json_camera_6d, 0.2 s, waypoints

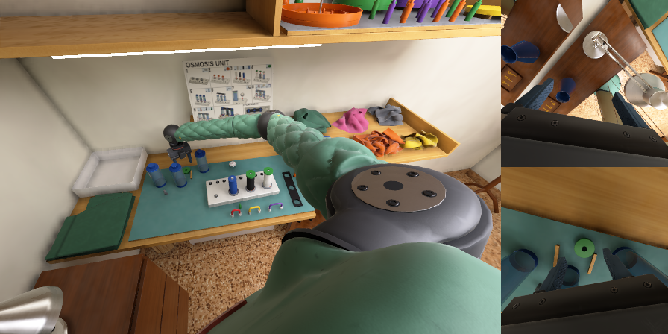R -375 -19 1062, -1 69 73, 79 -44 42, 67. L -640 302 151, 0 69 73, 73 -49 47, 110. Base. Head -43 46. Camera 835, 1 -69 -73
{"right": {"position": [-0.375, -0.019, 1.062], "rotation": [-0.611, -0.579, 0.540, 0.792, -0.441, 0.423], "gripper": 0.067}, "left": {"position": [-0.640, 0.302, 0.151], "rotation": [-0.682, -0.532, 0.502, 0.732, -0.494, 0.470], "gripper": 0.110}, "base": [0.000, 0.000, 0.000], "head": [-0.746, 0.808]}

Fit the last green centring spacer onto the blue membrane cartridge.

{"right": {"position": [-0.373, -0.003, 1.077], "rotation": [-0.611, -0.579, 0.541, 0.792, -0.441, 0.422], "gripper": 0.067}, "left": {"position": [-0.641, 0.302, 0.151], "rotation": [-0.681, -0.532, 0.503, 0.732, -0.494, 0.470], "gripper": 0.110}, "base": [0.000, 0.000, -0.001], "head": [-0.744, 0.807]}
